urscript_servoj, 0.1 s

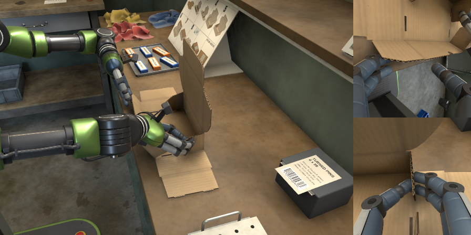R joints -9 -14 92 62 -37 40, 534 -109 41, 82 0 -57, 0 -100 1, 0, tips 0 -5 144, 12 8 146, -12 8 146. L joints 21 -6 84 80 -104 61, 420 132 50, 21 -67 -71, -13 -74 66, 60, tips 0 39 145, 12 -38 147, -12 -38 147. Torso joints 757. Base. Camera 343 -656 554, 23 77 -60, 96 -29 0
servoj([-0.1541, -0.2409, 1.6070, 1.0788, -0.6529, 0.6941]) # right
rq_move(255) # right
set_thumb([0.000, -0.005, 0.144]) # right
set_index([0.012, 0.008, 0.146]) # right
set_middle([-0.012, 0.008, 0.146]) # right
servoj([0.3606, -0.1077, 1.4608, 1.3935, -1.8150, 1.0708]) # left
rq_move(134) # left
set_thumb([0.000, 0.039, 0.145]) # left
set_index([0.012, -0.038, 0.147]) # left
set_middle([-0.012, -0.038, 0.147]) # left
set_torso([0.757])
set_base([0.000, 0.000, 0.0000])

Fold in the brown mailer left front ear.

servoj([-0.1503, -0.2341, 1.5815, 1.0869, -0.6603, 0.6881]) # right
set_thumb([0.000, 0.022, 0.127]) # right
set_index([0.012, -0.014, 0.134]) # right
set_middle([-0.012, -0.016, 0.134]) # right
servoj([0.2797, -0.0301, 1.4365, 1.4234, -1.7448, 1.1386]) # left
set_middle([-0.012, -0.039, 0.147]) # left
set_base([0.000, 0.000, -0.0001])
